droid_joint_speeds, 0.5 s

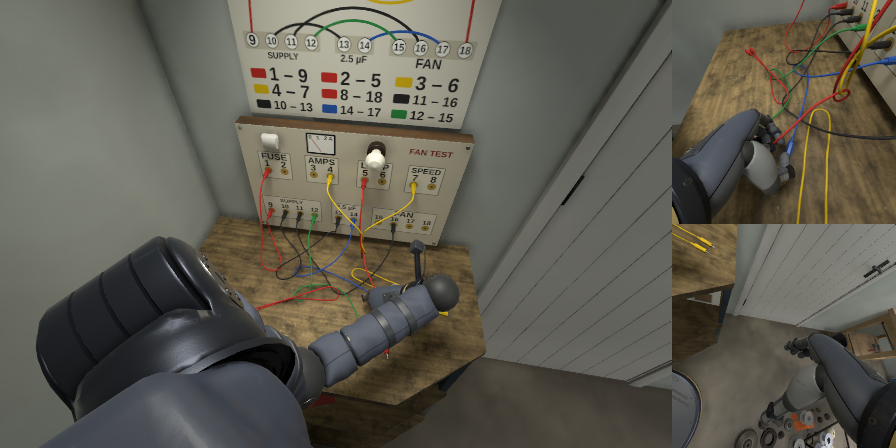R joints -9 4 -6 139 0 -101 1, 361 -193 160, -14 -6 -99, 98 10 -14, 96, tips 15 -12 123, 21 106 124, 4 106 125, -13 107 122, -28 104 102. L joints 12 1 -12 84 -31 -111 159, 466 295 29, 40 29 -87, 80 -58 17, 5, tips 17 -32 106, 18 -61 108, 6 -43 72, -10 -41 62, -21 -39 56. Torso joints 815. Base. Head 49 46. Camera 103 61 728, 45 53 -72, 76 -65 0

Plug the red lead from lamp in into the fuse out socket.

[0.00, 0.00, 0.00, 0.00, 0.00, 0.00, 0.00, 0.00, 0.000, 0.000, 0.000, 0.000, 0.000, 0.000, 0.000, 0.000, 0.000, 0.000, 0.000, 0.000, 0.000, 0.000, 0.000, -0.21, 0.26, -0.27, 0.58, 0.09, 0.00, -0.55, 0.93, 0.000, -0.003, 0.000, 0.000, 0.002, 0.003, 0.000, 0.000, 0.000, 0.000, 0.000, 0.005, -0.002, 0.000, 0.005, -0.001, 0.000, 0.000, 0.000, 0.00, 0.00]
